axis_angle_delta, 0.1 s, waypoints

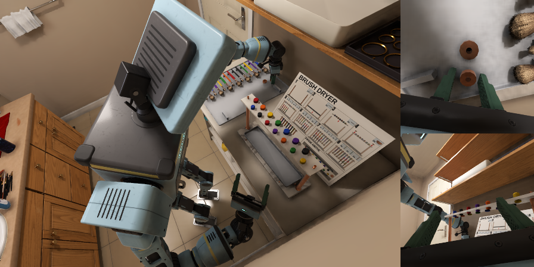R 356 -75 195, 18 71 68, 93 -35 13, 99. L 483 654 16, 0 0 -100, -7 100 0, 40. Base. Camera 339 -307 906, -24 51 -82, 97 14 -20

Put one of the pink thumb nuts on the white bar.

right rotation: 0.76 0.63 -0.15 0.6
left position: 0.0 0.1 0.1; rotation: -0.57 0.42 -0.71 0.5; gripper: 0.0
base: 0.0 0.0 0.0
